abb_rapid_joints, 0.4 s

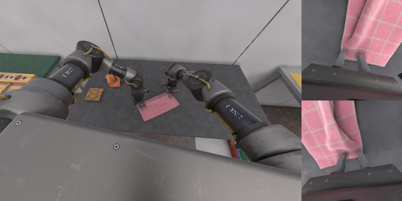R joints 72 -16 -133 26 -55 24 19, 607 -42 815, 1 1 -100, 80 60 1, 35. L joints 79 18 -124 96 -53 -15 114, 447 165 814, 1 0 -100, -80 -61 -1, 34. Torso joints 843. Base. Head 12 60. Camera 112 13 1523, 49 10 -87, 21 -98 0
T_ROB_R: MoveAbsJ [72.4,-15.5,-132.9,25.6,-55.0,24.0,18.5], vmax, fine, tool0;
T_ROB_R: g_MoveTo 35.0;
T_ROB_L: MoveAbsJ [78.7,17.8,-124.3,95.9,-53.2,-14.8,114.0], vmax, fine, tool0;
T_ROB_L: g_MoveTo 34.3;
Set_torso [843.4];
Set_base [0.0,0.0,0.0];
Set_head [12.0,60.0];

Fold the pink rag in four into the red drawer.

T_ROB_R: MoveAbsJ [70.8,-18.0,-139.2,20.1,-52.5,30.3,19.7], vmax, fine, tool0;
T_ROB_R: g_MoveTo 40.9;
T_ROB_L: MoveAbsJ [78.3,17.9,-124.5,94.5,-52.9,-14.5,112.8], vmax, fine, tool0;
T_ROB_L: g_MoveTo 41.5;
